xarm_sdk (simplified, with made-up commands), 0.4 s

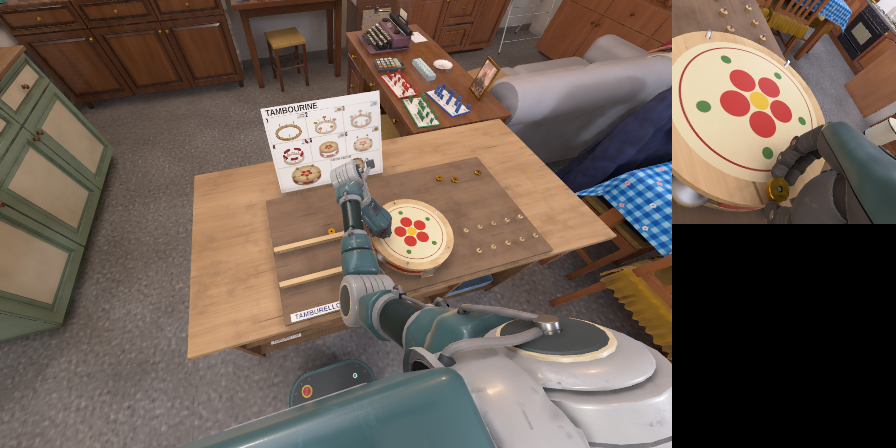R 486 -251 78, 0 0 -100, -74 -67 0, 23, tips 15 28 124, 24 65 125, 5 66 125, -10 43 56, -22 42 51. Base. Camera 122 -20 762, 52 -14 -84, -27 -96 0
arm.set_servo_cartesian([486.3, -251.1, 78.2, 179.9, 0.2, -48.0])
arm.set_gripper_position(199)
arm.move_thumb(14.9, 27.9, 124.3)
arm.move_index(23.9, 65.0, 125.0)
arm.move_middle(5.5, 65.8, 125.0)
arm.move_ring(-10.0, 43.1, 55.9)
arm.move_little(-21.9, 42.1, 50.7)
base.move(0.0, 0.0, 0.0)

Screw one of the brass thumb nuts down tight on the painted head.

arm.set_servo_cartesian([484.7, -250.8, 78.5, 179.9, 0.0, 2.4])
arm.set_gripper_position(254)
arm.move_thumb(14.8, 24.5, 124.3)
arm.move_index(23.9, 67.4, 125.0)
arm.move_middle(5.6, 68.2, 125.0)
arm.move_ring(-9.9, 42.4, 59.5)
arm.move_little(-21.5, 40.4, 53.8)
